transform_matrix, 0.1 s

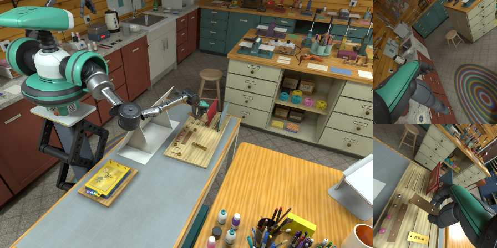R 333 -631 167, -1 -1 -100, 98 -18 -1, 21, tips 15 27 125, 23 64 125, 6 63 125, -10 42 56, -22 42 51. L 507 227 584, 0 0 -100, -100 0 0, 96, tips 15 12 123, 21 -106 124, 4 -106 125, -13 -107 122, -28 -104 102. Base. Camera -707 -1049 977, 71 34 -61, 43 -90 1
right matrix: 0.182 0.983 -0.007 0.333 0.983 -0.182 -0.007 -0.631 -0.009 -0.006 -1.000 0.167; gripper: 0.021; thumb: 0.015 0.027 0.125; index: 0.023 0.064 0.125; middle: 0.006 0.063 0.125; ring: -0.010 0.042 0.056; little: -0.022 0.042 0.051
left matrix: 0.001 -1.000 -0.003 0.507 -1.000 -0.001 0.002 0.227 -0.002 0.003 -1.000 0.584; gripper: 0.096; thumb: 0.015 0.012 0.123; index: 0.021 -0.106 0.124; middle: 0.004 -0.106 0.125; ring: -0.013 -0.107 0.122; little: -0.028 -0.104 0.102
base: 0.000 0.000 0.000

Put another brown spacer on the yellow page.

right matrix: 0.182 0.983 -0.007 0.332 0.983 -0.182 -0.007 -0.631 -0.009 -0.006 -1.000 0.167; gripper: 0.007; thumb: 0.016 0.041 0.121; index: 0.022 0.057 0.123; middle: 0.006 0.057 0.123; ring: -0.011 0.043 0.056; little: -0.021 0.041 0.051
left matrix: 0.001 -1.000 -0.004 0.506 -1.000 -0.001 0.002 0.227 -0.002 0.004 -1.000 0.584
base: 0.001 0.001 -0.003
